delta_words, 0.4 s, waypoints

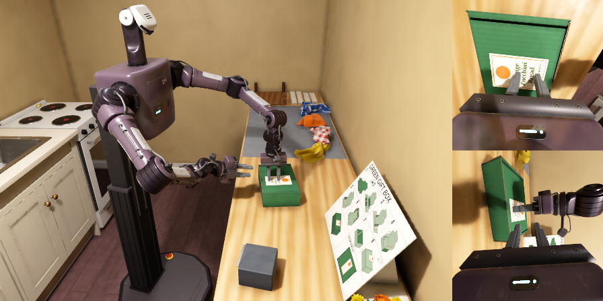R 66 714 1212, 91 29 31, 31 -95 0, 28. L 182 784 1262, 3 100 0, -100 3 1, 30. Base. Camera 870, -2 45 89, 100 4 0

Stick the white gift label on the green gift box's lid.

R left 6 up 14 near 17 tipaway 0 open 36 L left 1 up 29 away 3 tipaway 0 open 14 B500500500
